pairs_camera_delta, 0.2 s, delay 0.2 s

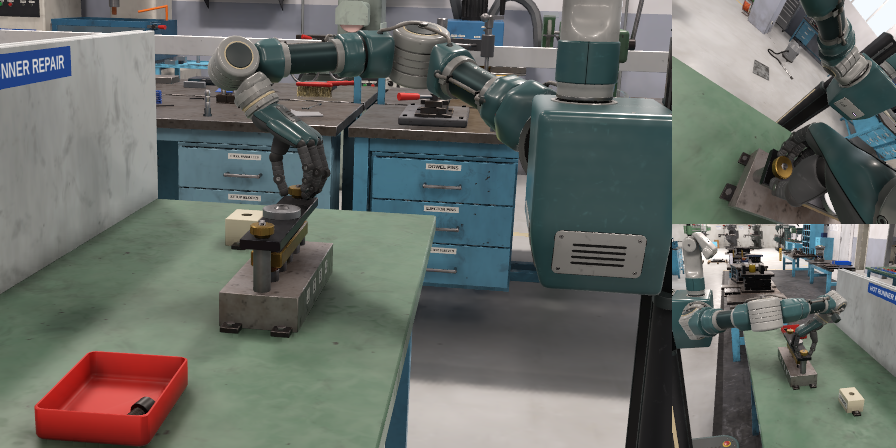R -61 -56 1502, -2 98 22, 96 8 -26, 29, tips 15 24 124, 21 68 125, 4 68 126, -12 69 122, -27 71 110. Base. Camera 450, 2 -97 -24

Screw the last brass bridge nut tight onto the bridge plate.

position x=+0 y=+0 z=+1 rotation rx=+0.8 ry=-13.0 rz=-2.8 grip=-18 thumb thumb_x=+1 thumb_y=+9 thumb_z=-2 index index_x=-1 index_y=-7 index_z=-1 middle middle_x=+0 middle_y=-4 middle_z=-1 ring ring_x=+0 ring_y=-8 ring_z=+0 little little_x=+0 little_y=-9 little_z=+0 | base forward=+0 left=+0 turn_left=+0.0
